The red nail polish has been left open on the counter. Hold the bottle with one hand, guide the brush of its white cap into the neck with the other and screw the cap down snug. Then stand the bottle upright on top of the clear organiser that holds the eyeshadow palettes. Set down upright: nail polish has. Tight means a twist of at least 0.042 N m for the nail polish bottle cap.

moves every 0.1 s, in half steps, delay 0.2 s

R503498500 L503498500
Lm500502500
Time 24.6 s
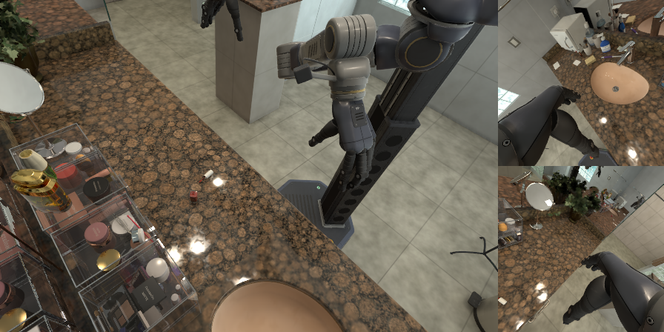C551 R488587441495600492414500552096t515488623i521606624m504606625r487607622l472604602e527544508 L549603339489599504456492589096t515512623i521394624m504394625r487393622l472396602e539596423

Li498500500m500519499r500511501l500502501
Li496500500m500544485r500542494l502524507
Li495500500m502556462r502564467l506554496
Lm502542456r503552448l507562468
Li498500500m502518468r502525456l504538454
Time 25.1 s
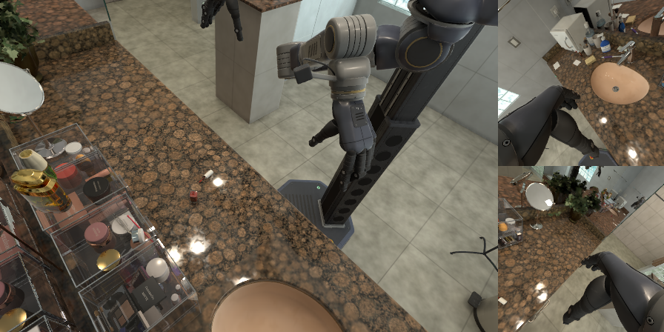C551 R488587441495600492414500552096t515488623i521606624m504606625r487607622l472604602e527544508 L549603339489599504456492589086t515512623i518395624m504427618r487422620l473410608e539596423

Lm501504486l502512463
Lm500501494r500500495l500499483
Lm500500496r500499495l501500494
Rm500498500 Lm500500497l500500498
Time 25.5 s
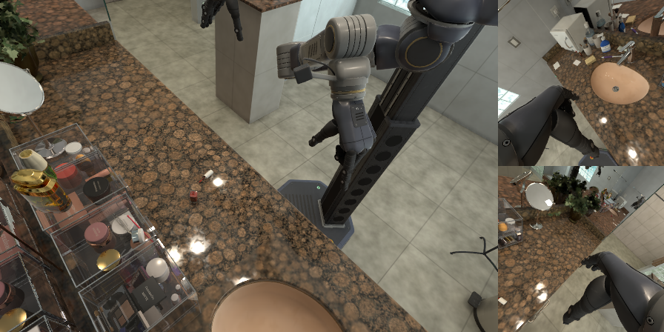C551 R488587441495600492414500552096t515488623i521606624m504606625r487607622l472604602e527544508 L549603339489599504456492589072t515512623i516395624m506456578r490461571l478461563e539596423

Ri498500500m500481499r500489501l500498501
Ri496500500m500456485r500458494l502476507
Ri495500500m502444462r502436467l506446496
Rm502458456r503448447l507438468
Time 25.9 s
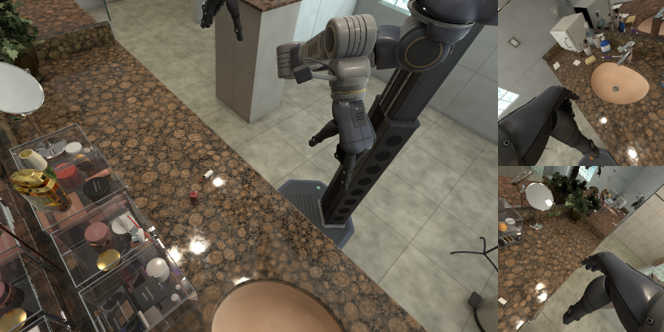C551 R488587441495600492414500552096t515488623i520606624m504595625r487600622l472603603e527544508 L549603339489599504456492589072t515512623i516394624m506456575r490460567l478461560e539596423

Ri498500500m502482468r502476456l504462454
Rm501496486l502488462
Rm500499494l500500484
Rm500500496r500501495l501500494
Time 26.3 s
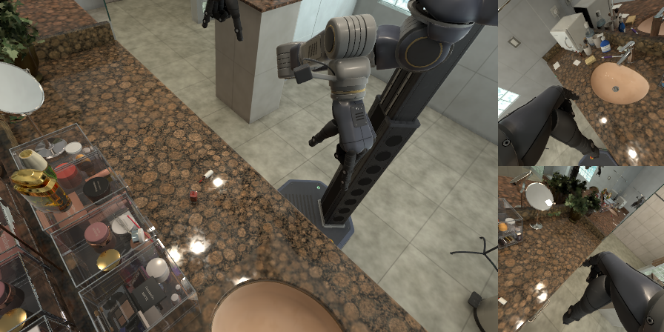C551 R488587441495600492414500552071t515488623i516604624m506544580r490540572l478538570e527544508 L549603339489599504456492589072t515512623i516394624m506456575r490460566l478461560e539596423

R503502503m500500497r500500498 L501502502
R503512503r500500498e500514500 L501512502e501514502
R503524500r500500498e500526500 L504524502e501526502
R503534500r500500498e499536498 L504534502e500536500
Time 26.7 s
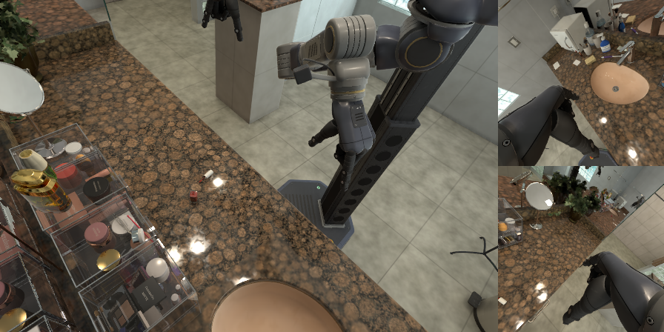C551 R488587441495600492414500552072t515488623i516605624m506544575r490540568l479539560e527544508 L548603339489599504456492589072t515512623i516394624m506456575r490460566l478461560e539596423

R503542500e500544500 L503542500e503544500
R503552500e498550501 L503552500e507550502
R501546502e498546501 L501546502e505546503
R504538502e500542500 L501538502e501542502
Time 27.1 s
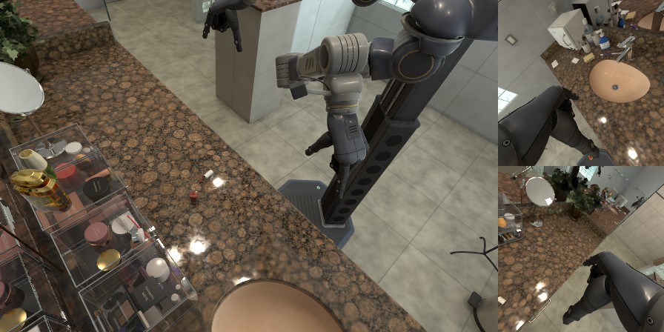C551 R488596441495600492414500552072t515488623i516605624m506544575r490540566l479539559e527551508 L549612339489599504456492589072t515512623i516394624m506456575r490460566l478461560e539603423

R504536502e500540500 L503538500e500540500
R503540500e500542500 L503540500e501542502
R503538500e500540500 L503536500e500540500
R503538500e500540500 L501538502e500540500
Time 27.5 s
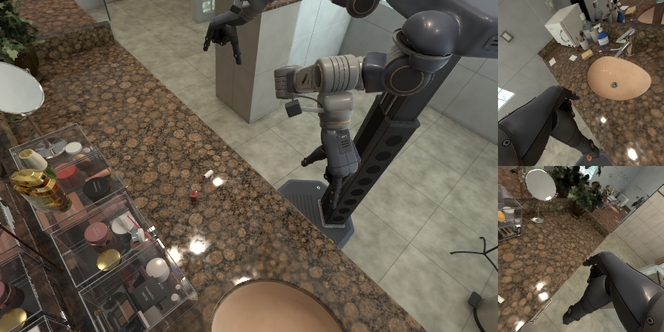C551 R488606441495600492414500552072t515488623i516605624m506544575r490540566l479539559e527561508 L549622339489599504456492589072t515512623i516394624m506456575r490460566l478461560e540613424

R503540500e500542500 L503540500e501540502
R501538502e500540500 L503536500e501538502
R501532502e500536500 L504532502e500536500
R504534502e500538500 L503534503e500538500
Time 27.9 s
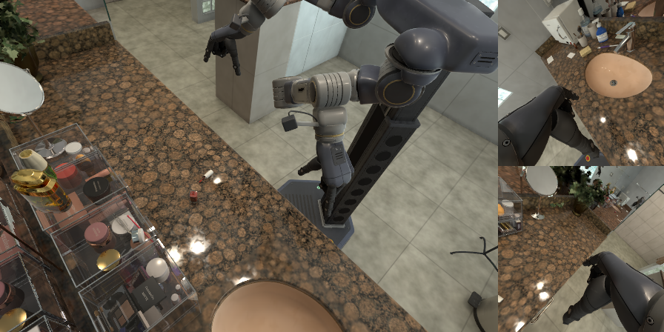C551 R488615441495600492414500552072t515488623i516605624m506544575r490540566l479539559e527570508 L549631339489599504456492589072t515512623i516394624m506456575r490460566l478461560e540622424

R504538502e500540500 L501538502e500540500
R503538500e500542500 L503540500e500540500
R501538502e500542500 L503538500e500540500
R503538500e500540500 L503536500e500538500
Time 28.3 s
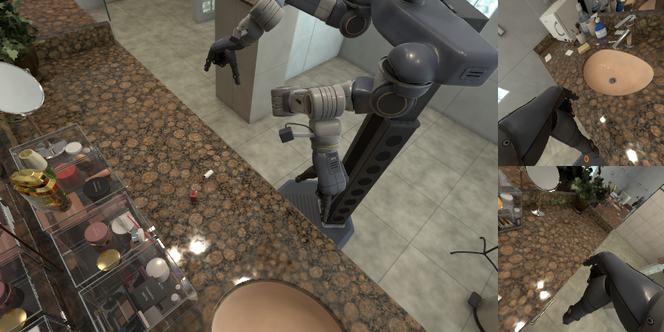C551 R488623441495600492414500552072t515488623i516605624m506544575r490540566l479539559e527578508 L549639339489599504456492589072t515512623i516394624m506456575r490460566l478461560e540630424

R503534500e500536500 L501534502e498536501
R503524500e502532499 L501526502e493530498
R501512502e502522499 L503514500e493518498
L503504500
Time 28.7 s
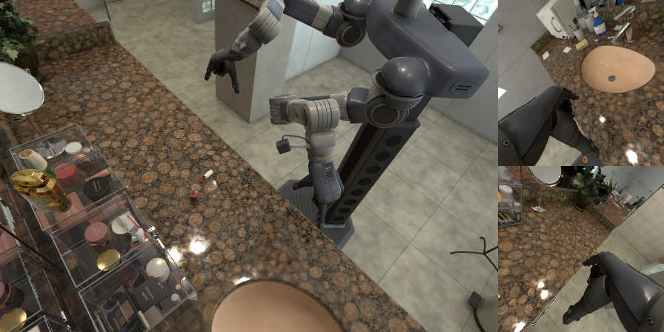C551 R488631441495600492414500552072t515488623i516605624m506544575r490540566l479539559e527586508 L549647340489599504456492589072t515512623i516394624m506456575r490460566l478461560e540639424

hold
hold
R504502502
hold
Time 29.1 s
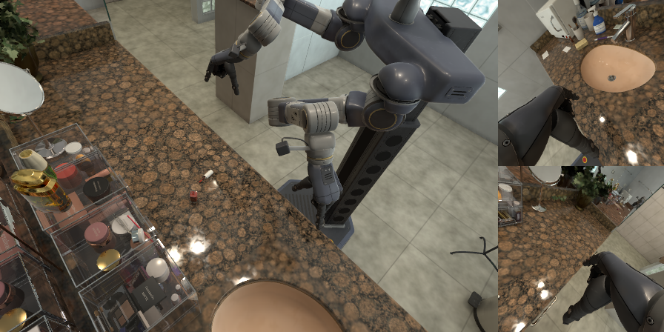C551 R488632441495600492414500552072t515488623i516605624m506544575r490540566l479539559e527589508 L549648339489599504456492589072t515512623i516394624m506456575r490460566l478461560e539640423

R502502499501498502500t500507501i500493501 L498500501501502502500t500493502i500507502
R502504496503492503500t500512501i500489501 L494502502501506504500t500488501i500511501
R502510490505480509500t500513501i500488501 L484506505504514507500t500489501i500512501
R502518483510468515500t500513500i500486500 L472510507506522511500t500489500i500512500
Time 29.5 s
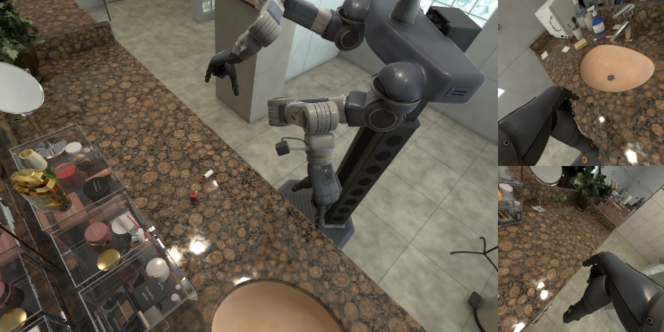C551 R488632441495600493414499550066t515492624i516601625m506544575r490540566l479539559e527589508 L548648340488599504457491590067t515509624i516398625m506456575r490460566l478461560e539640423

R501526473514458520500t500512500i500486500 L459512510507530515500t500490500i500512500
R501530466516448523500t500513500i500487500e501500507 L446514510510538518500t500488500i500512500
R501534460518438529500t500513500i500487500e502500512 L436516511512544521500t500489500i500505500
R501538458521432532500t500511500i500490500e500510516 L429518511513548525500t500497500i500505500
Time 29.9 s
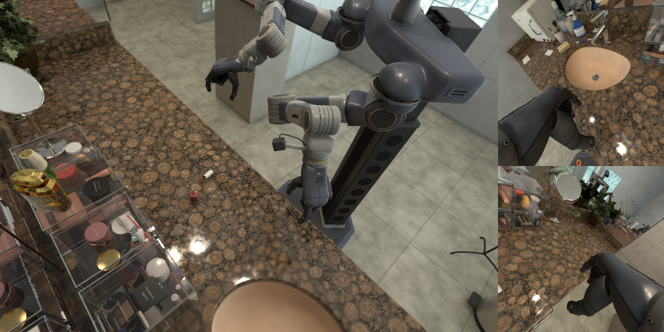C551 R487637436484599498404485525041t515508624i516583625m506544575r490540566l479539559e527590509 L540650341481597512476483596044t515494625i516415625m506456575r490460566l478461560e538639424

R500540456521428532500t500509500i500495500e501514520 L425516512514552527500t500497500
R500540456522426534500t500502500i500497500e502512522 L424514511514554527500t500498500
R500540456522426534500t500502500i499498500e502514522 L422514512514554527500
R499540454522426534500t500501500i500497500m500500499e501516520 L421514510514552527500t500496499i500506499m500500499r500500499l501500499
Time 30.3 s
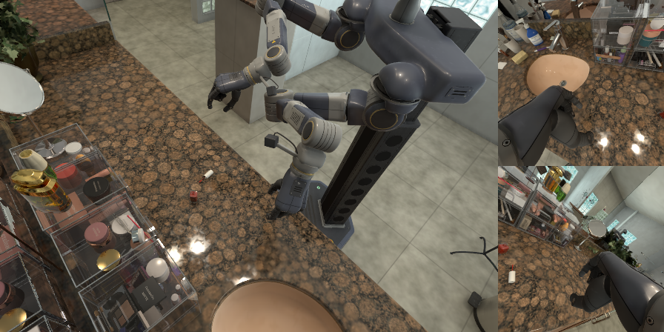C551 R486645427462592500411463472022t515521624i516573625m506544575r490540566l479539559e527591512 L524654345472591531516472595034t515487625i516421625m506456575r490460566l478461560e535633423

R499540454522424534500t501511498i501489498m500500497r500501498l500501499e501520520 L419514509514552527500t500499500i499500500l501500500
R496540457522424534500t500503500i500497500m500500499r500501500l500501500e501524520 L419516509514552527500
R494540458521426532500t499499500i499502500m500500501l500500501e500532518 L419516512514554527500
R494540458522426534500t499495501i499506501r500500501e497544513 L418516513514554527500i500499500
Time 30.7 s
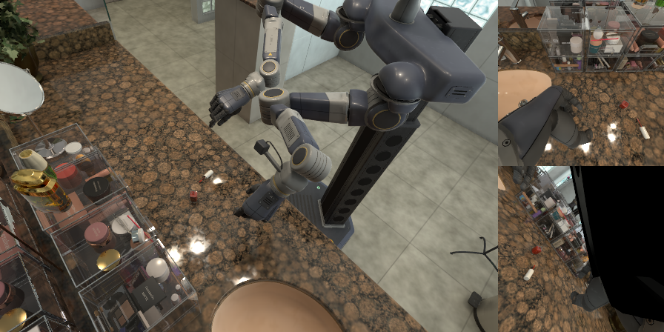C551 R485653416443581488452455424014t516526624i516566625m506544573r490540565l479539559e527594516 L506657347472580552557470576029t515484624i515424625m506456574r490460566l479461560e530628414

R494542461522426534500e497556505 L418518513514552527500m500500501
R494544464522426534500 L419522514516552526500
R491544466522426534500 L423526516516552526500
R492546471521428532500 L427528518513550525500
